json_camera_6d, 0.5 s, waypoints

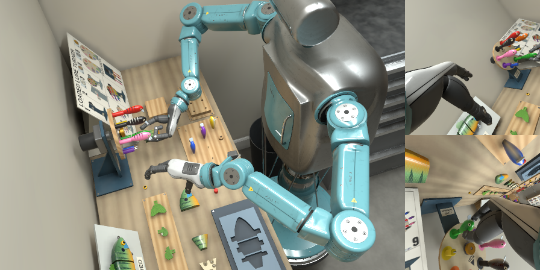R -196 -8 1365, -95 27 -16, 29 95 -11, 13, tips 15 27 124, 15 65 126, 7 45 63. L -90 128 1084, -44 47 76, 87 44 23, 96, tips 15 12 123, 21 -106 124, 4 -106 125. Base. Camera 1182, -8 -62 -78
{"right": {"position": [-0.196, -0.008, 1.365], "rotation": [-0.121, 0.148, 0.982, 0.286, 0.952, -0.108], "gripper": 0.013, "thumb": [0.015, 0.027, 0.124], "index": [0.015, 0.065, 0.126], "middle": [0.007, 0.045, 0.063]}, "left": {"position": [-0.090, 0.128, 1.084], "rotation": [0.225, -0.765, 0.604, 0.871, 0.436, 0.227], "gripper": 0.096, "thumb": [0.015, 0.012, 0.123], "index": [0.021, -0.106, 0.124], "middle": [0.004, -0.106, 0.125]}, "base": [0.000, 0.000, 0.000]}

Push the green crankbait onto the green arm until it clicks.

{"right": {"position": [-0.195, -0.007, 1.368], "rotation": [-0.058, 0.606, 0.794, 0.295, 0.770, -0.566], "gripper": 0.017, "thumb": [0.015, 0.025, 0.124], "index": [0.015, 0.069, 0.126], "middle": [0.007, 0.044, 0.072]}, "left": {"position": [-0.090, 0.128, 1.084], "rotation": [0.225, -0.763, 0.606, 0.876, 0.431, 0.218], "gripper": 0.096, "thumb": [0.015, 0.012, 0.123], "index": [0.021, -0.106, 0.124], "middle": [0.004, -0.106, 0.125]}, "base": [0.000, 0.000, 0.000]}
